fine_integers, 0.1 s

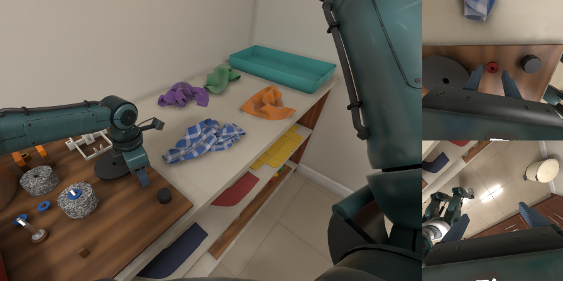R 164 -571 1192, 0 0 -100, 0 -100 0, 110. L 509 -27 886, 0 0 -100, -99 -10 0, 43. Base. Camera 104 -38 1330, 67 -34 -66, -46 -89 0
16360,-57098,119231,31416,0,1,11000,50937,-2743,88610,23301,-20988,6,4287,0,0,0

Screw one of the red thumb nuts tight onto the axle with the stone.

16363,-57103,119231,31416,0,2,11000,50937,-2744,88258,23210,-21087,3,4287,1,-2,0
